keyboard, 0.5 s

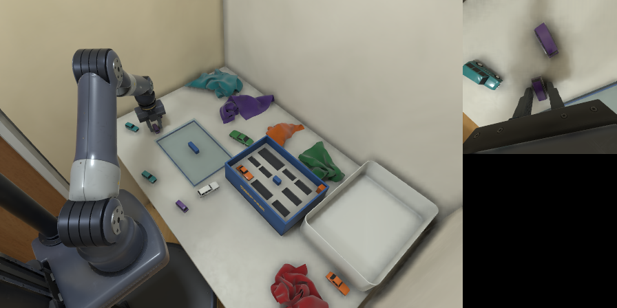R -335 870 810, 0 100 0, 87 0 48, 31. Base. Camera 1690, 0 80 60, 100 1 0

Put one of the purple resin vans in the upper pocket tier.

> x31
